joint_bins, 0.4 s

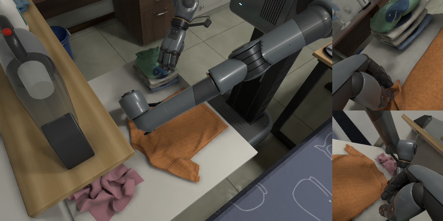R joints 106 76 -137 144 -2 -43 113, 442 -75 882, 18 9 -98, 87 45 21, 9, tips 17 34 123, 25 59 125, 6 59 124, -14 60 121. L joints 77 6 -125 14 -3 72 72, 612 -56 756, -2 -1 -100, 34 94 -1, 0, tips 17 -44 121, 25 -58 124, 6 -57 123, -13 -55 121. Torso joints 584. Base. Camera 827 426 1496, -33 -47 -82, -81 58 0

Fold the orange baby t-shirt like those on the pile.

128 129 128 129 127 127 128 22 128 128 128 128 128 128 128 128 128 128 128 128 138 159 159 181 112 108 127 0 128 128 128 128 128 128 128 128 128 128 128 128 128 128 128 128
